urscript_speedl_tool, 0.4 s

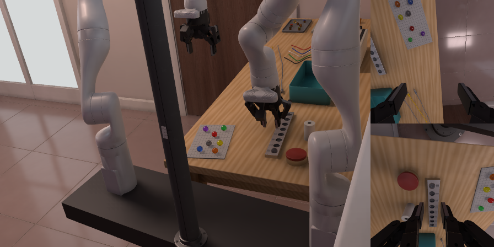R 161 661 1137, 10 97 24, -93 0 38, 31. L -18 539 1459, 0 100 0, -85 0 53, 85. Camera 802, -7 49 87, 99 14 0

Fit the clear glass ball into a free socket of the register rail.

halt
